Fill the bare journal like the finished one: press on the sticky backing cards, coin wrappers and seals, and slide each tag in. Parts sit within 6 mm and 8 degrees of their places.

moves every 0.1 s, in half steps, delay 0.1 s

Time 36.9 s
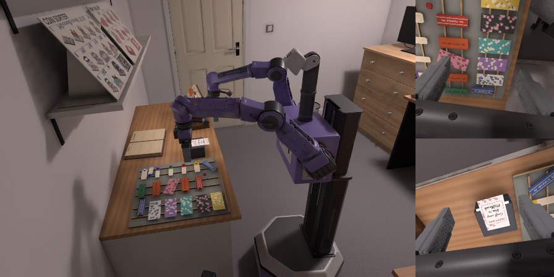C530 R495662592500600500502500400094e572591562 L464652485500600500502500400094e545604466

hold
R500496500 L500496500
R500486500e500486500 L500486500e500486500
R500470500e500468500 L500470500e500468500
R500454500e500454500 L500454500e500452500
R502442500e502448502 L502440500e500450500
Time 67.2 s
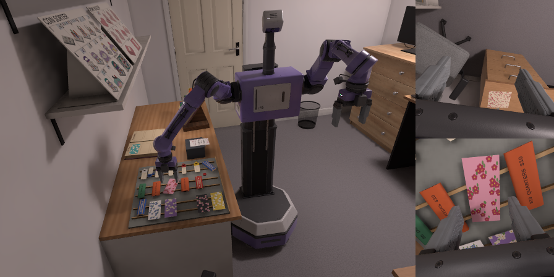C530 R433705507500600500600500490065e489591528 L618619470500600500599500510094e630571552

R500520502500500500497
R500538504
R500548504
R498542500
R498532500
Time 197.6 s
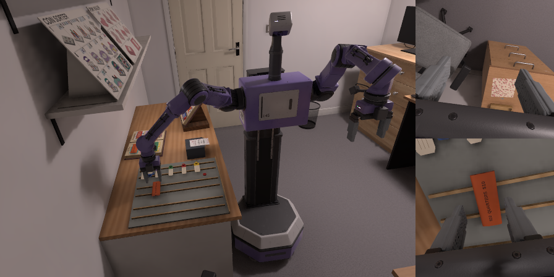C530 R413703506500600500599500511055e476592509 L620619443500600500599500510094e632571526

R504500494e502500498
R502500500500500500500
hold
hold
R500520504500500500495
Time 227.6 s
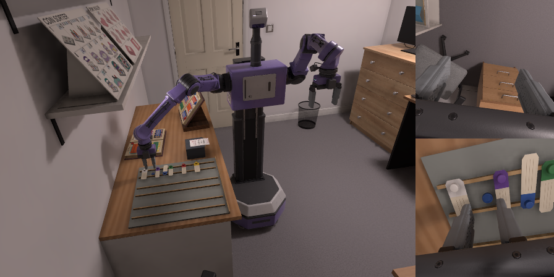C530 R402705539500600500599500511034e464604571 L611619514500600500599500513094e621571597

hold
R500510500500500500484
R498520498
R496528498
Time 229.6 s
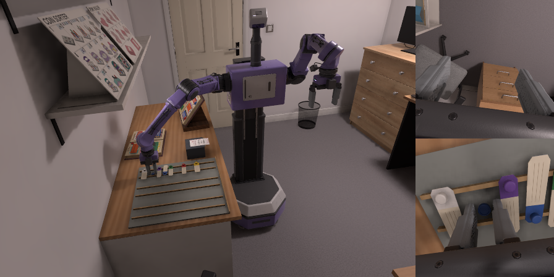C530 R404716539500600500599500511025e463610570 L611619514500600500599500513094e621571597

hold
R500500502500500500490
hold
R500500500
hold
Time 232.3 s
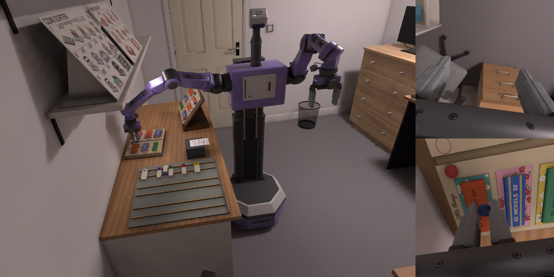C530 R364702611500600500600500507018e435606603 L611619514500600500599500513094e621571597

R457512578500502502500
R467512564
R478514543
R485514529
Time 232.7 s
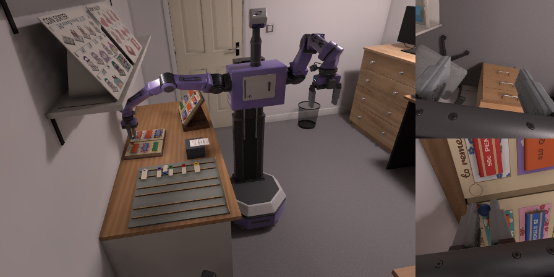C530 R357704625500600500600500506018e431613612 L611619514500600500599500513094e621571597

R493510514
R496504506
hold
hold
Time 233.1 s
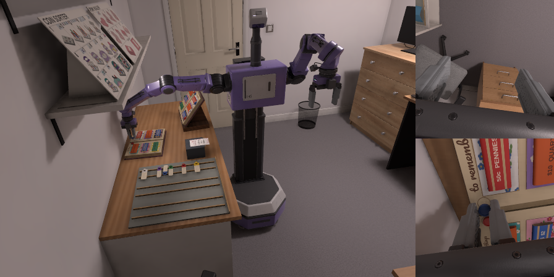C530 R355706628500600500600500506018e430615613 L611619514500600500599500513094e621571597

hold
R500508498
R500518498
R500524500
R498522500
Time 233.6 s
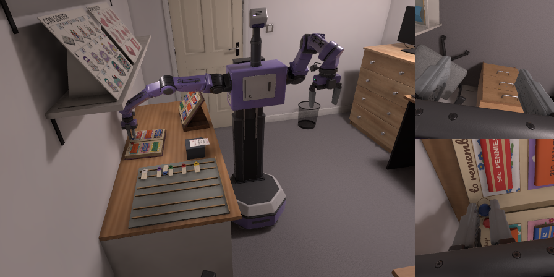C530 R355709627500600500600500506018e430617614 L611619514500600500599500513094e621571597

R500518502
R500512500
R502510500
R500506500
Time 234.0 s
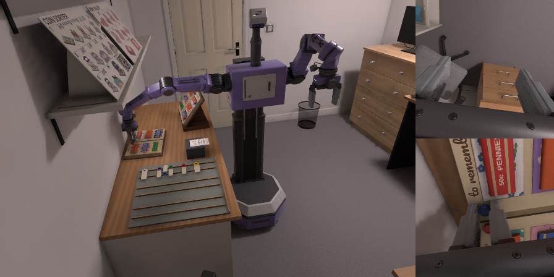C530 R355711628500600500600500506018e429618615 L611619514500600500599500513094e621571597

R500504500
hold
hold
R500506500
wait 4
R498502500
hold
hold
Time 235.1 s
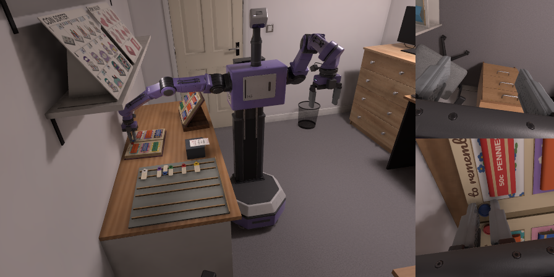C530 R355712628500600500600500506018e429619615 L612619514500600500599500513094e621571597

hold
R500500500
hold
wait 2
R500500500500500500506
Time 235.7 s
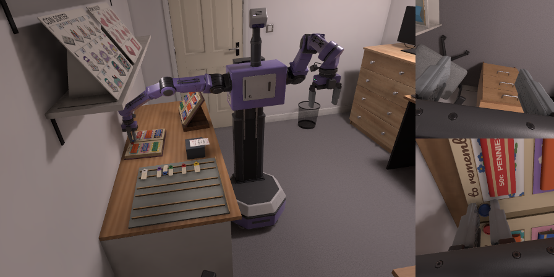C530 R355712628500600500600500506018e429619615 L611619514500600500599500513094e621571597

hold
hold
R500500500
R500498500
R500488500
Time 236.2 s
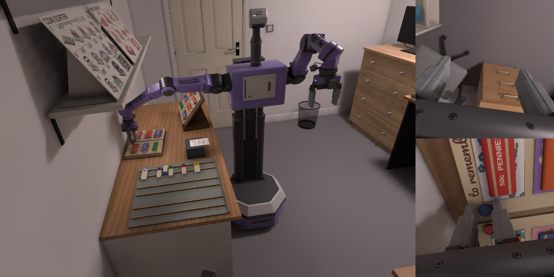C530 R355712628500600500600500506024e429619615 L611619514500600500599500513094e621571597

R504474498500500500521
R515460483
R530454463
R551460438
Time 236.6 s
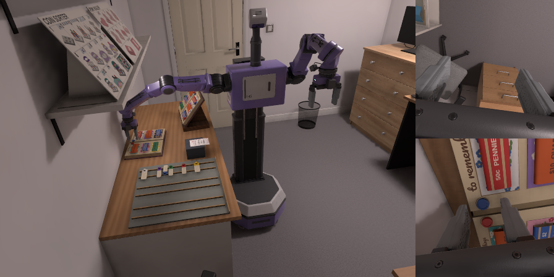C530 R357706625500600500600500506045e431612611 L611619514500600500599500513094e621571597

R567472421
R578484410502498498500
R582494408
R584498408500498498500
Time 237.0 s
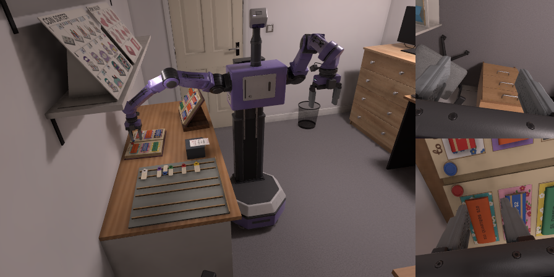C530 R370702609500600500600500507045e440600599 L611619514500600500599500513094e621571597

R584500410
R586500412500498500500e558462445
R588500414500498500500e560468447
R590500418e562470451
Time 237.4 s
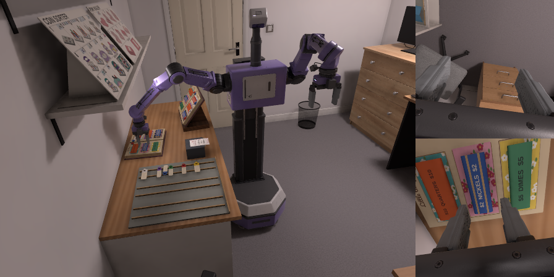C530 R386702593499600500600501508045e450592589 L611619514500600500599500513094e621571597

R591500420500498498500e562472459
R593500422e564474461
R595500424500498498500e567476465
R597500428e569476467
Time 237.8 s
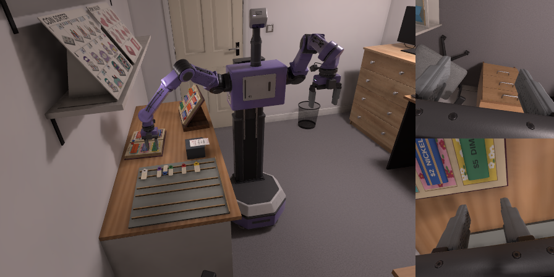C530 R403702579500600500600500509045e462587581 L611619514500600500599500513094e621571597

R601500431e571478471
R603498435500498500500e573478475
R605498439e573480479
R608498445e575480485
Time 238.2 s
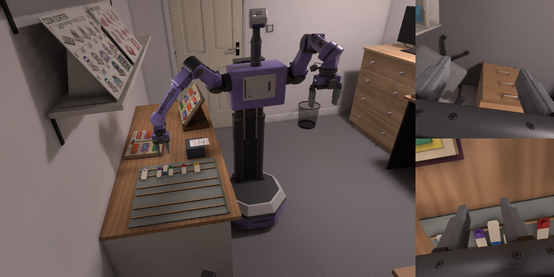C530 R422702566499600500600501510045e476583576 L611619514500600500599500513094e621571597

R612500451500498498500e576482489
R614500459e576482493
R615500465e576482497
R609502475498498498500e570484503
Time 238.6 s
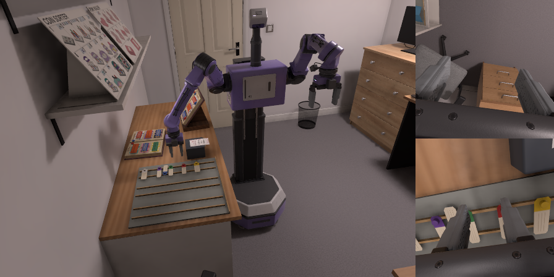C530 R442702558499600501599501511045e490580574 L611619514500600500599500513094e621571597

R599502484e564486507
R586502492e552488508
R570502497500498500500e540488508
R550504500e526492507
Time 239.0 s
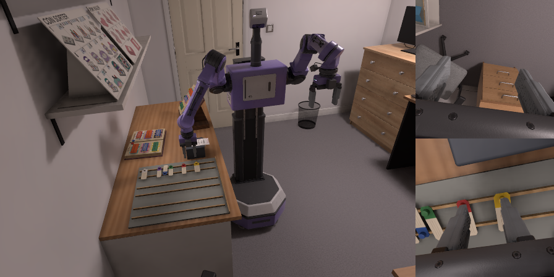C530 R459703556499600500599501512045e501578576 L612619514500600500599500513094e621571597

R534504500
hold
hold
hold
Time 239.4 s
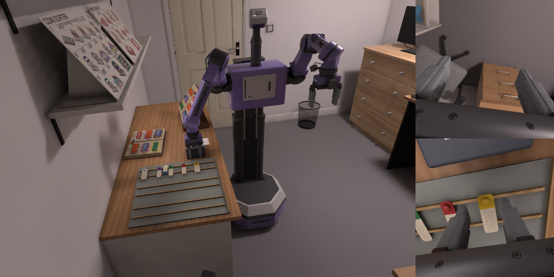C530 R463703556499600500599501512045e503577576 L611619514500600500599500513094e621571597

R500504500500500498480
R500520500
R502536500
R500544500
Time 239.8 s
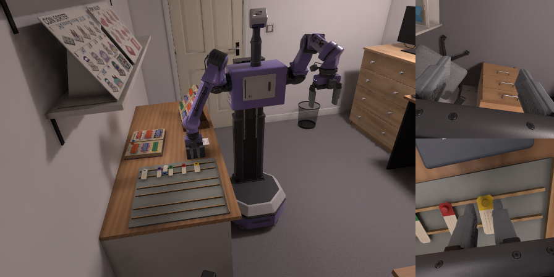C530 R463706556500600500599500512025e501579575 L612619514500600500599500513094e621571597

R500544500
R500532500
R500522500
R500512500
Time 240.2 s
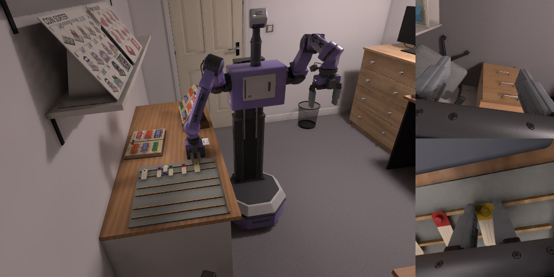C530 R464713556500600500599500512025e497582572 L611619514500600500599500513094e621571597

R500506500
hold
hold
R500500500500502500485
hold
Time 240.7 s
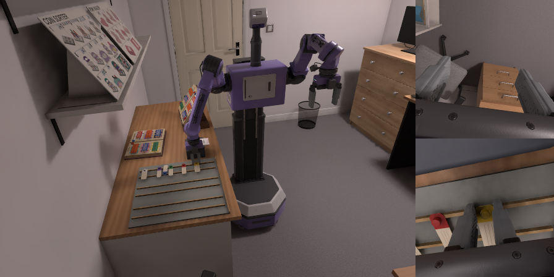C530 R463714556500600500599500512025e496583572 L611619514500600500599500513094e621571597

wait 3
R500500500500500500497
hold
hold
R500486500
R498470500500502500500
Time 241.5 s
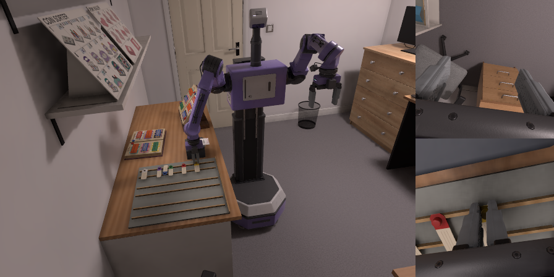C530 R463714556500600500599500511012e496583572 L611619514500600500599500513094e621571597

R484456503500514500500e531480515
R468450505500532500500e527484513
R446456506500552500500
R430466507500566500500
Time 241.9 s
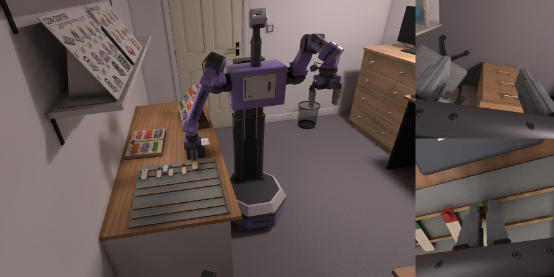C530 R460706556500600500600500499012e500579574 L612619514500600500599500513094e621572597

R420482508500574500500
R418490508502576500500
R418496510502576500500e469528479
R418498510500576502500
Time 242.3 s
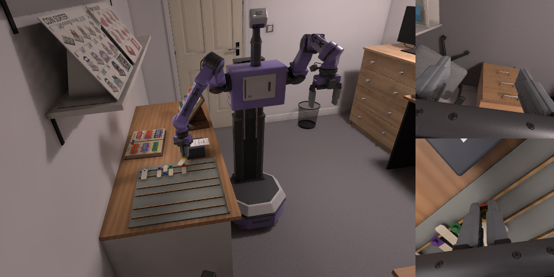C530 R446702558501600500589499454012e495582572 L611619514500600500599500513094e621571597

R420500510500576502500
R420500510500576502500
R418500508500576500500
R418500508500576500500e458534490
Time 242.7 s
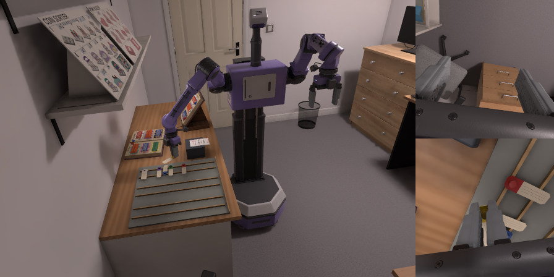C530 R431702559500600500557500418012e487588570 L611619514500600500599500513094e621571597

R420500508500576502500e458536490
R420500508500576502500e458534494
R420500510500576502500e452534498
R418500510500576500500e450536500
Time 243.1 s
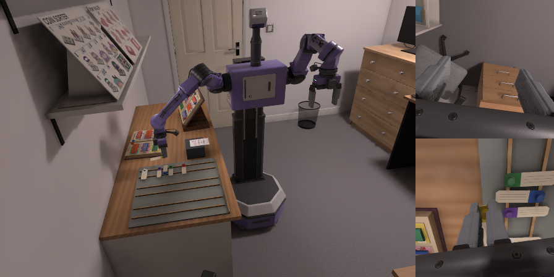C530 R416702561500600501512500401012e479594568 L611619514500600500599500513094e621571597

R420500510498576500500
R420500508498576502500
R420500510500578502500
R418498508500576502500
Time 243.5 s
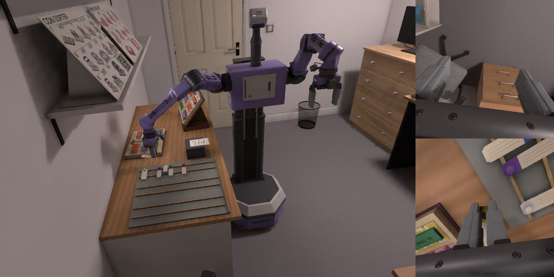C530 R401702562500600500465500406012e469601570 L611619514500600500599500513094e621571597

R420498510500576500500e447542516
R420496508500576502500
R420494510500578502500
R420492508500576502500
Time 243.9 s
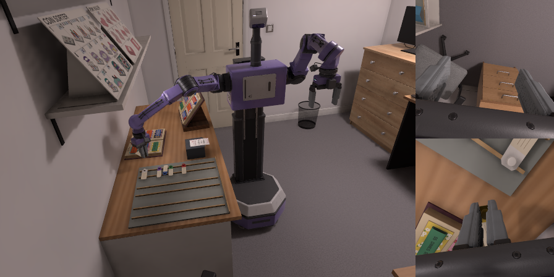C530 R386702564500600501425501434012e458608573 L611619514500600500599500513094e621571597

R424492509498572502500
R430492507498566502500
R442492507498556502500
R452494504500546500500
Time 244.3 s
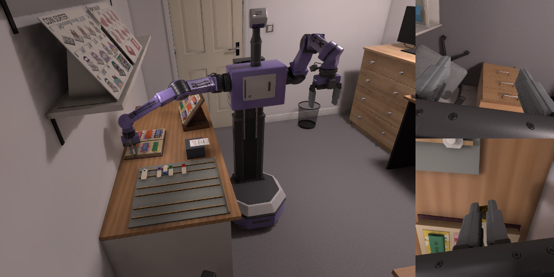C530 R373700565500600500404500473012e448615580 L611619514500600500599500513094e621571597

R466496504500534500500
R476498503500522500500
R488498503500512502500
hold
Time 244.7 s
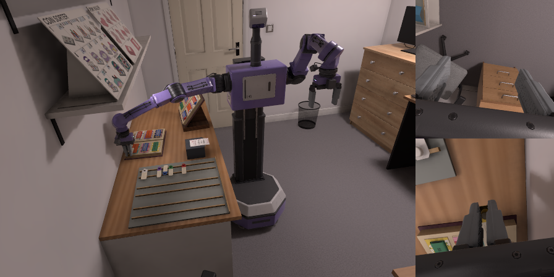C530 R367700566500600500400501493012e444619585 L611619514500600500599500513094e621571597

hold
hold
hold
R500512498498500500500
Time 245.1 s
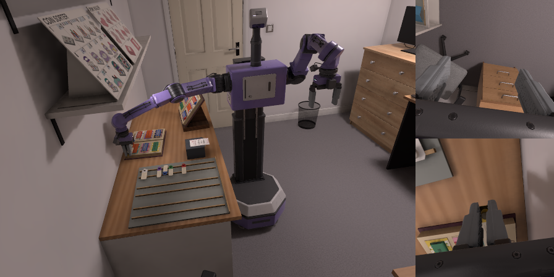C530 R366700566500600501400500494012e444618585 L611619514500600500599500513094e621571597

R498526498
R498538498
R496542500500502500500
R498536498
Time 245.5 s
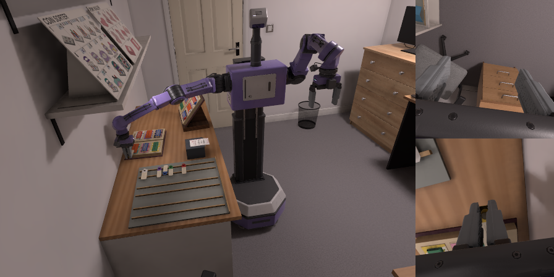C530 R366705566500600500400500494012e443622586 L611619514500600500599500513094e621571597

R498528500
R500522500
R500518500
R502514500
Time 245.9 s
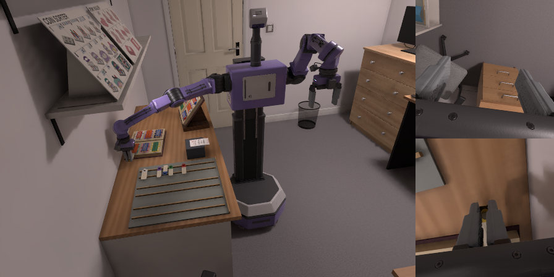C530 R366710566500600500400500495012e442626587 L611619514500600500599500513094e621571597

hold
R500500502
R500492502
R500492508e500496496
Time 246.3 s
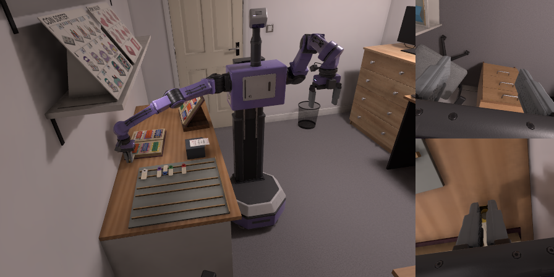C530 R366711566500600500400500495012e442626587 L611619514500600500599500513094e621571597

R501494512e504496494
R499498518
R499500524
R499500530
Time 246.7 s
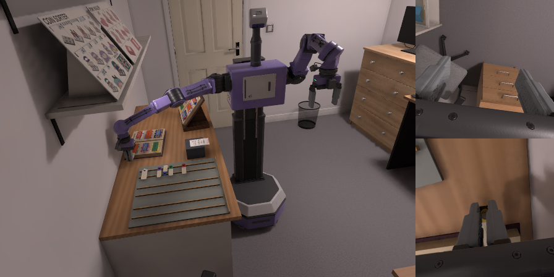C530 R366710569500600500400500495012e442625586 L611619514500600500599500513094e621571597

R500500534
R498500540
R498500544
R498500544
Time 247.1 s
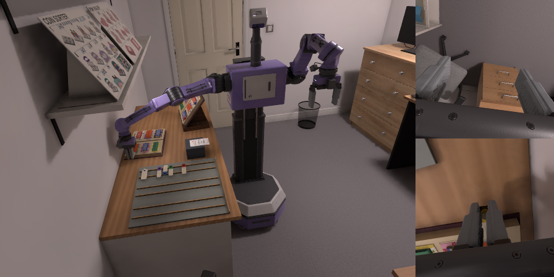C530 R365710576500600500400500495012e442623587 L611619514500600500599500513094e621571597

R498500544
R498500538
R497500532
R499498522
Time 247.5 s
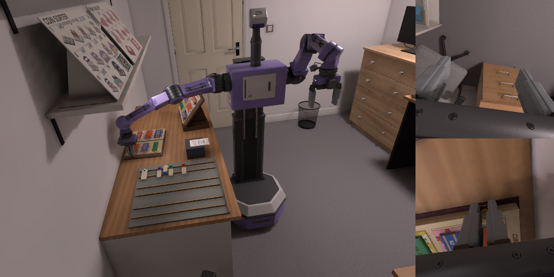C530 R365710583500600500400500495012e441621588 L611619514500600500599500513094e621571597

R501500516
hold
hold
R500498500
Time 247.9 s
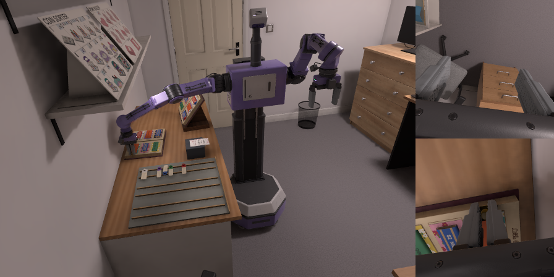C530 R365710585500600500400500495012e441620588 L611619514500600500599500513094e621571597

hold
hold
R500500500500500498508
hold
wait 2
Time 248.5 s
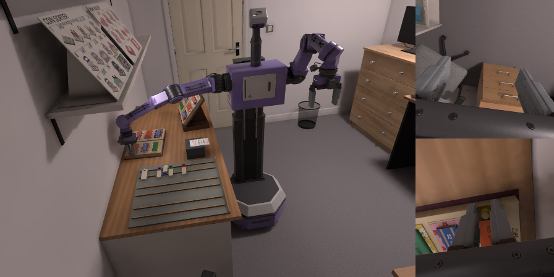C530 R365710585501600500400501495020e441621589 L611619514500600500599500513094e621571597

hold
R500494500
R500492506
R499492528e504496498
R498496550e500494504
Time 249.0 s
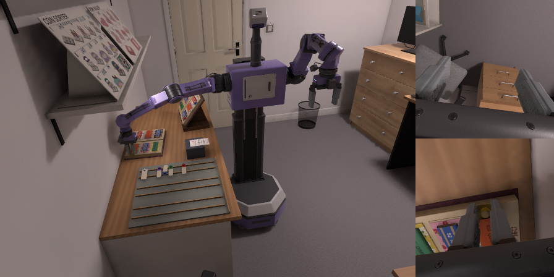C530 R365709586500600500400500495020e441620588 L611619514500600500599500513094e621571597

R496500552
R498502538
R499506518
R500510506
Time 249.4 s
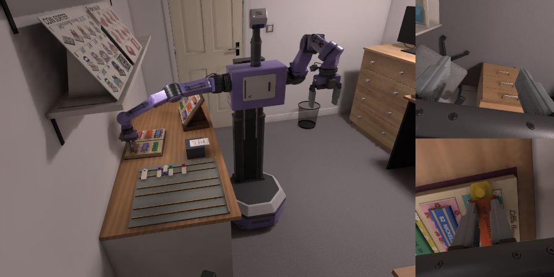C530 R364710594501600499400501495020e440620590 L611619514500600500599500513094e621572597

hold
hold
R500504498500500500500
hold
hold
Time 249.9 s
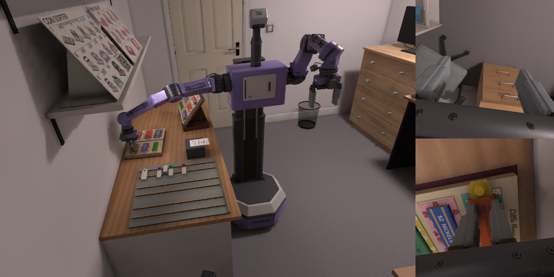C530 R364710594500600500400500495020e440620590 L612619514500600500599500513094e621572597

R502490498500498500519
R504476496500494500500
R516466489500478500500
R529464481500458500500
R543470472500440500500
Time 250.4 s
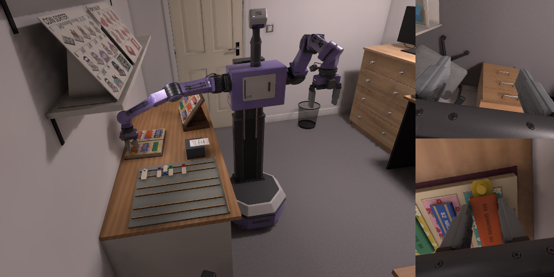C530 R365706593500600500401500487039e443615587 L611619514500600500599500513094e621572597

R551478466500428500500e542466458
R554486464500420498500e544470460
R554492464500418498500e544472464
R556496463500418498500e541472470
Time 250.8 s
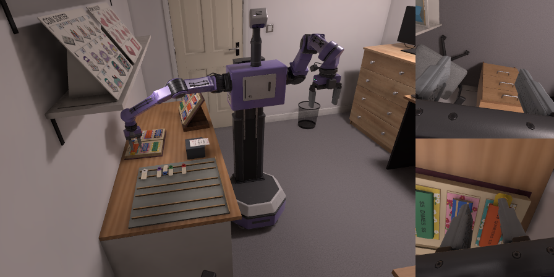C530 R375702586500600500417500444039e450609580 L611619514500600500599500513094e621571597

R556498463500418500500e543474470
R556498463500418500500e543476472
R556500463500418500500
R556500463500418500500
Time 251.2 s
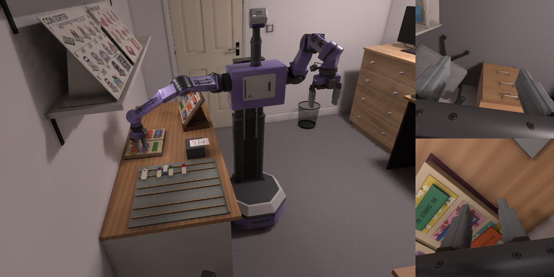C530 R385702580500600500456500410039e458604575 L611619514500600500599500513094e621571597

R556500463500418500500
R556500463500418498500e541480482
R554498464500418498500
R554500464500418500500
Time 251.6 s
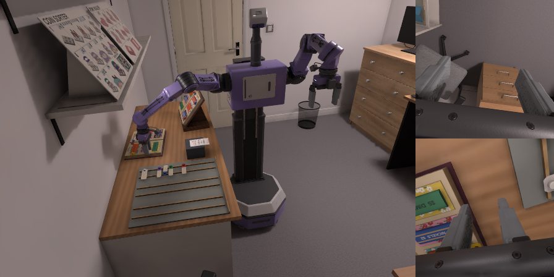C530 R395702573500600500507500400039e466600571 L611619514500600500599500513094e621571597

R556500461500418500500
R556500463500418500500e542482488
R556498463500418500500
R554500464500420500500
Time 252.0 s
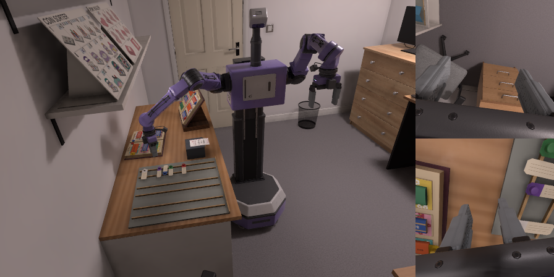C530 R405702566500600500556500417039e473596569 L611619514500600500599500513094e621571597

R556500461502420500500
R554500464502418500500e536484494
R555500466500418500500e536486494
R553500466500424498500
